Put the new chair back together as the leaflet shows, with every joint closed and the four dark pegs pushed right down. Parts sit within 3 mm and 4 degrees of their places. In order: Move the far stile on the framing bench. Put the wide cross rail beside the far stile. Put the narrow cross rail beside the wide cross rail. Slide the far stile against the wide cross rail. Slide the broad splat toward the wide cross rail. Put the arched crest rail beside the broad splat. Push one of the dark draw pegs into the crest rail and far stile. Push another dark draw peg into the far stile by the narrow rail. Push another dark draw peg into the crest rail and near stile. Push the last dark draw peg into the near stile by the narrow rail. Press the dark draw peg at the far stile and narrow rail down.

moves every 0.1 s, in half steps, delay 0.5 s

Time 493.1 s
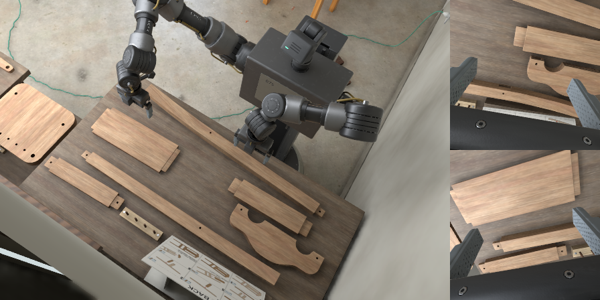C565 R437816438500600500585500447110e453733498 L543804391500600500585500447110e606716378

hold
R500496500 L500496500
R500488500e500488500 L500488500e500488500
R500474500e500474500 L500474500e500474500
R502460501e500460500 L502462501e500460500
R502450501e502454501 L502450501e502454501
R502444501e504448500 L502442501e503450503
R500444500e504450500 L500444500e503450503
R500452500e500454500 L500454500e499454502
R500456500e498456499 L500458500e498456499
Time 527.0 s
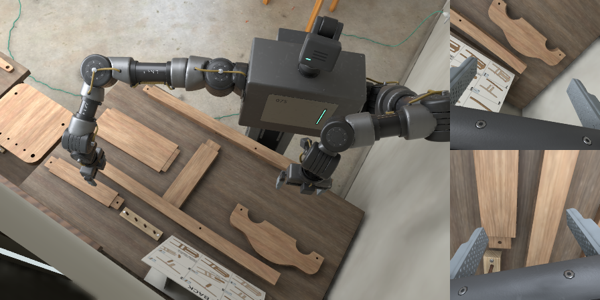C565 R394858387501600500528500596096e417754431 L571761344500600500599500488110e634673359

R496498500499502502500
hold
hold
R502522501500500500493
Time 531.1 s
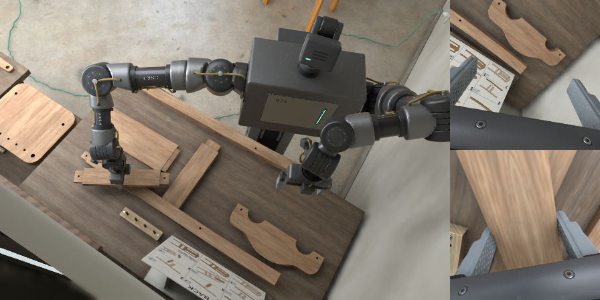C565 R426871387499600500491500600070e417758429 L571761344500600500599500488110e634673359

R622502506501456498500
R622502506501458498500
R621502503501458498500e538544394
R622502506501458498500e553548381
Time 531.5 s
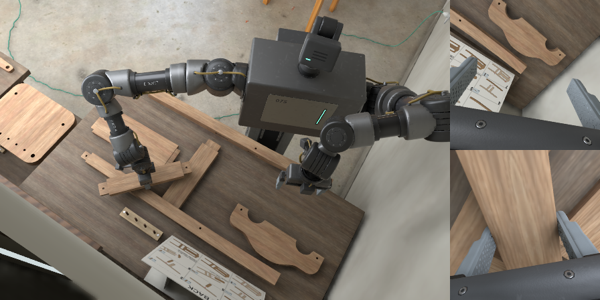C565 R450872387499600500463499593070e418761420 L571761344500600500599500488110e634673359

R620500505500458500500
R624502507501456498500
R625502505501456498500
R622502506503458499500
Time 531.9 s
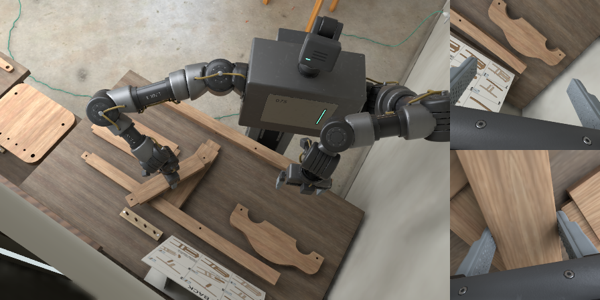C565 R473873388500600500438500578070e423769403 L571761344500600500599500488110e634673359

R618500504500458500500e662546366
R608500504500462500500
R586500503500470500500
R557500504500480500500e596508451
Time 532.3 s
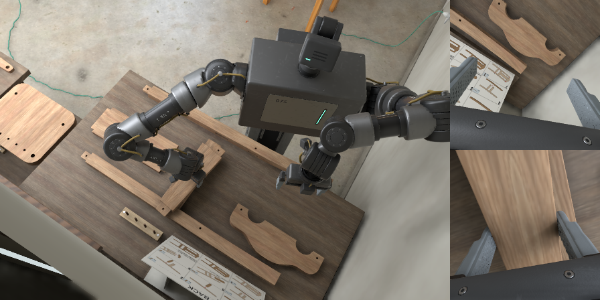C565 R497874389500600500418500557070e439781378 L571761344500600500599500488110e634673359

R527500503500490500500e554498472
R508498501e523494488
hold
hold
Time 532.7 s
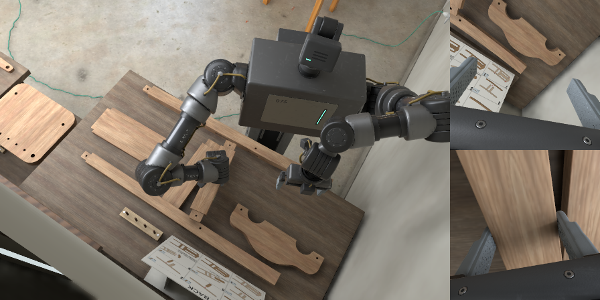C565 R517874389500600500406500535070e468789356 L572761344500600500599500488110e634673359

hold
R501512498
R500528500
R500542500
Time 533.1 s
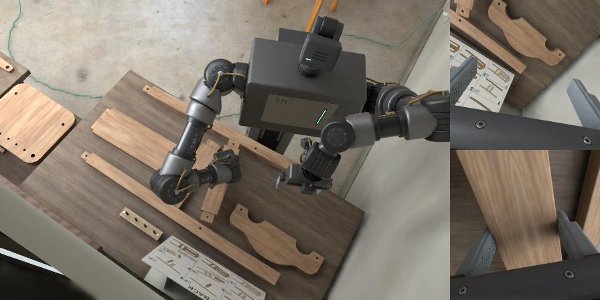C565 R521875390500600500405500531070e475788353 L571760344500600500599500488110e634673359

R497544501
R500540500
R501532498
R501520492498504499500
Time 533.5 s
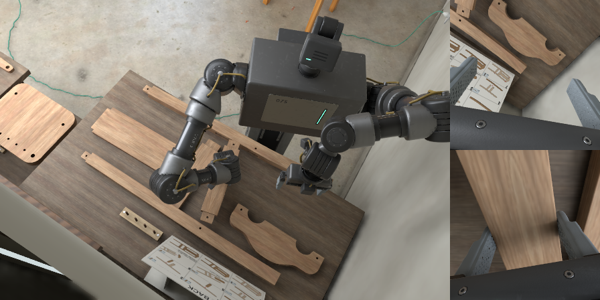C565 R521877390500600501405500531070e473790355 L572761344500600500599500488110e634673359

R500506485497506501500
R500500480500508500500
R500500480500508500500
R502500486500510500500
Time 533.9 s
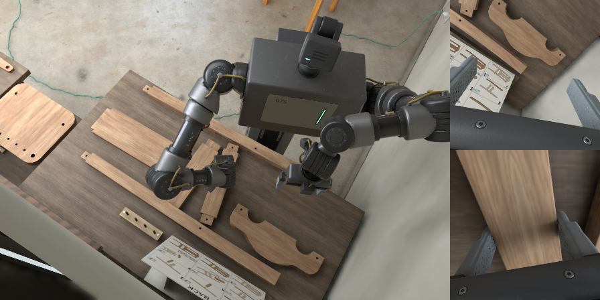C565 R521886389500600501405500531070e469796360 L571761344500600500599500488110e634673359

R507500490500514500500
R511500490500516500500
R516500489500516500500
R516500483499516502500
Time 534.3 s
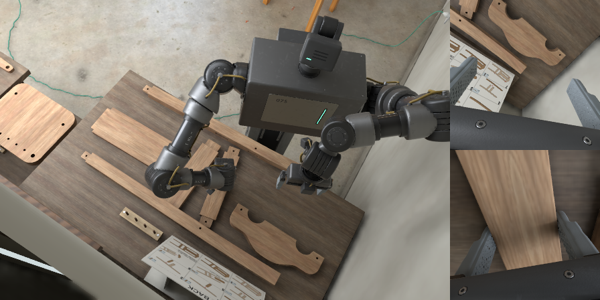C565 R521886386500600500406500535070e468795360 L572761344500600500599500488110e634673359

R513500480498516499500
R511500474497514501500
R507500475497512501500
R501500472
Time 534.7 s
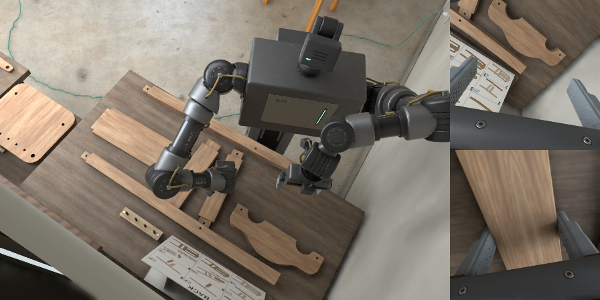C565 R523886385500600500409500541070e469795359 L572761344500600500599500488110e634673359

R493500471500504500500
R492500474
R491500481
R494500489497500501500
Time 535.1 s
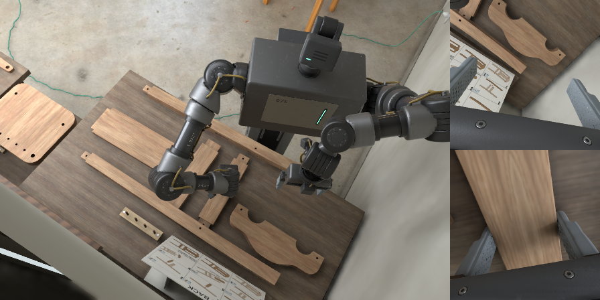C565 R525886380500600500414500551070e472794357 L572761344500600500599500488110e634673359

R496500494
hold
hold
hold
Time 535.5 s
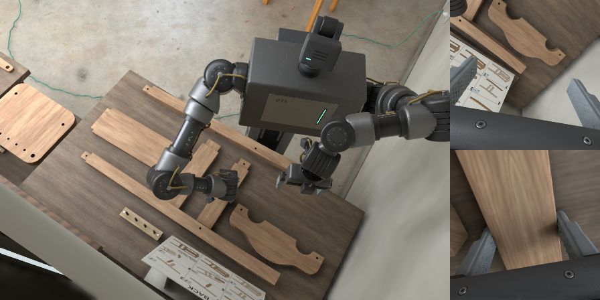C565 R524886376500600501415500553070e470793358 L572761344500600500599500488110e634673359

R500498500500500500500
hold
hold
hold
hold
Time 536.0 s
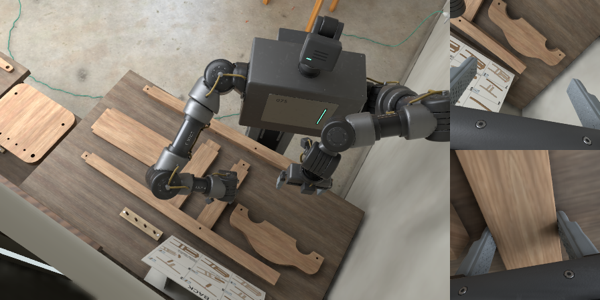C565 R524886375500600500415500553070e469792358 L572761344500600500599500488110e634673359

hold
hold
hold
R500498500500500500514
R500500500
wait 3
R500484500
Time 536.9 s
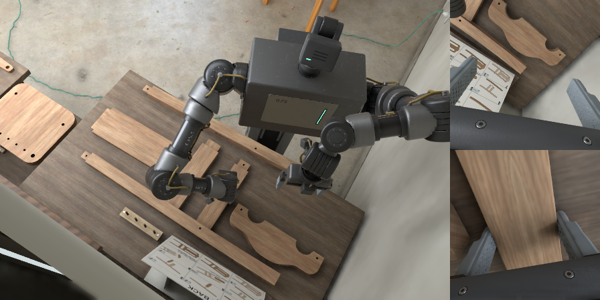C565 R524886375500600500415500553070e469792358 L572761344500600500599500488110e634673359

R498458499499500502526
R504432500497498501500
R513420501500496500500e530442457
R517432505500486500500e544436450
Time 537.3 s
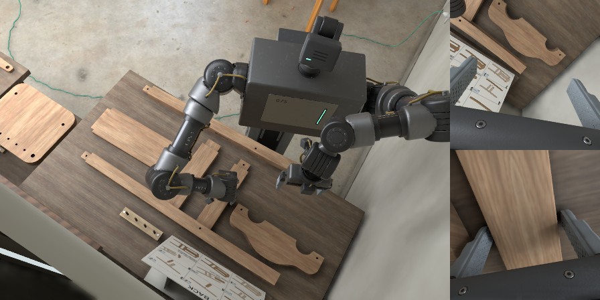C565 R524886375500600500415500553084e469792358 L572761344500600500599500488110e634673359

R516456507502472501500e545448459
R516476507500462500500
R516484507500458500500
R516488507500456500500
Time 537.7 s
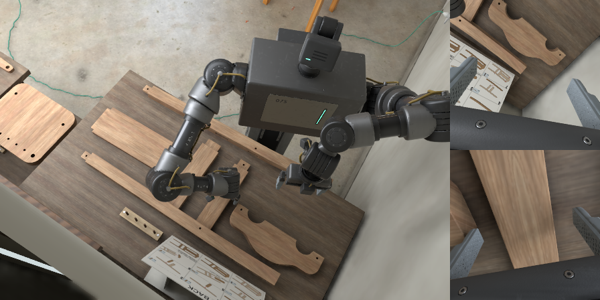C565 R525875375500600500415500552110e472785353 L571761344500600500599500488110e634673359

R519488511502456501500
R522490510500458500500
R526490510500458500500e554478478
R525490509500458500500e560472478
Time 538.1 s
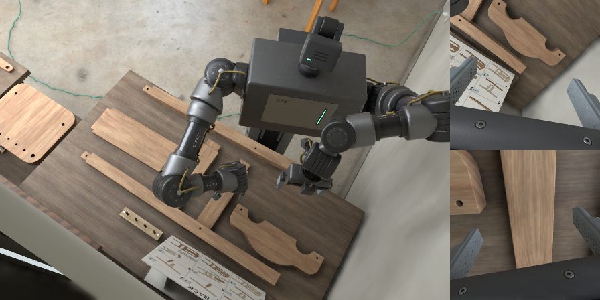C565 R528869376500600500405500532110e479778346 L572761344500600500599500488110e634673359

R525490509499458502500
R524490511500458500500
R524490511500458500500
R522490510500458500500
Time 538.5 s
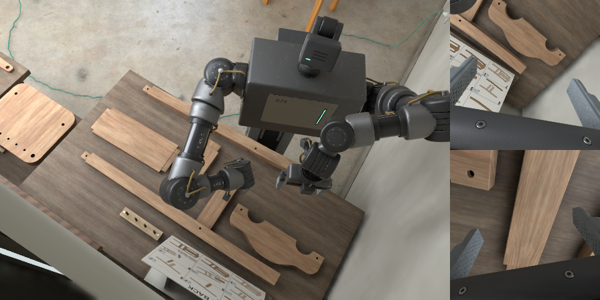C565 R532867378500600500400500503110e487777343 L572761344500600500599500488110e634673359

R524490511500458500500
R524490511502458501500
R524490511502458501500e552474490
R524490511500458500500e558468488
